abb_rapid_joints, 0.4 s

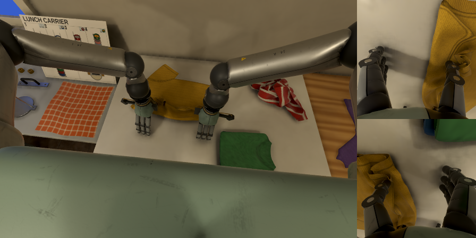R joints 90 21 -121 111 -59 -11 0, 411 -82 839, 0 2 -100, -100 5 0, 110, tips 0 -67 144, 23 61 147, 0 61 146, -23 61 146. L joints 85 37 -114 113 -67 -15 -26, 422 173 840, 0 1 -100, 98 -17 0, 126, tips 0 75 145, 23 -74 147, 0 -74 147, -23 -74 147. Torso joints 790. Base. Head 6 64. Camera 114 6 1495, 43 4 -90, 10 -100 0
T_ROB_R: MoveAbsJ [90.4,20.7,-121.3,111.0,-59.1,-10.6,0.1], vmax, fine, tool0;
T_ROB_R: g_MoveTo 110.0;
T_ROB_R: Set_thumb [0.0,-66.9,144.1];
T_ROB_R: Set_index [23.0,61.0,146.7];
T_ROB_R: Set_middle [0.0,60.8,146.4];
T_ROB_R: Set_ring [-23.0,60.8,146.4];
T_ROB_L: MoveAbsJ [84.6,37.1,-113.6,112.9,-66.7,-14.5,-26.3], vmax, fine, tool0;
T_ROB_L: g_MoveTo 126.1;
T_ROB_L: Set_thumb [0.0,75.1,145.1];
T_ROB_L: Set_index [23.0,-74.1,146.7];
T_ROB_L: Set_middle [0.0,-74.3,146.8];
T_ROB_L: Set_ring [-23.0,-74.0,146.8];
Set_torso [790.3];
Set_base [0.0,0.0,0.0];
Set_head [5.6,64.3];

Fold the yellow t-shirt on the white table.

T_ROB_R: MoveAbsJ [90.2,20.7,-121.2,109.2,-58.9,-8.9,-1.4], vmax, fine, tool0;
T_ROB_R: g_MoveTo 90.1;
T_ROB_R: Set_thumb [0.0,-57.9,146.1];
T_ROB_R: Set_index [23.0,60.6,145.9];
T_ROB_R: Set_middle [0.0,61.0,146.1];
T_ROB_R: Set_ring [-23.0,60.6,146.1];
T_ROB_L: MoveAbsJ [84.5,36.3,-113.4,110.7,-66.9,-12.8,-27.4], vmax, fine, tool0;
T_ROB_L: g_MoveTo 125.0;
T_ROB_L: Set_thumb [0.0,68.3,148.3];
T_ROB_L: Set_index [23.0,-74.4,146.2];
T_ROB_L: Set_middle [0.0,-73.9,147.2];
T_ROB_L: Set_ring [-23.0,-73.9,146.9];
Set_torso [789.5];
Set_base [0.1,-0.2,0.0];
